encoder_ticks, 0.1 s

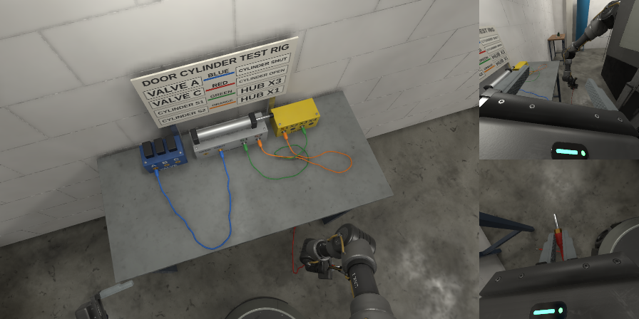R joints 38 39 -118 71 -51 -26 83, 177 -482 598, -33 -37 -87, -75 66 1, 13. L joints 64 42 -50 101 -50 46 -136, 488 94 1232, -27 -96 -10, -91 29 -30, 110. Torso joints 826. Base. Camera 388 -160 2052, 28 -20 -94, -62 -79 -1
2479,2497,704,2855,1472,1747,2992,13,2776,2530,1478,3196,1484,2568,503,110,826,0,0,2048

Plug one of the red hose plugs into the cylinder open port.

2472,2487,703,2833,1482,1755,2983,0,2770,2530,1471,3193,1486,2568,493,110,843,0,0,2048
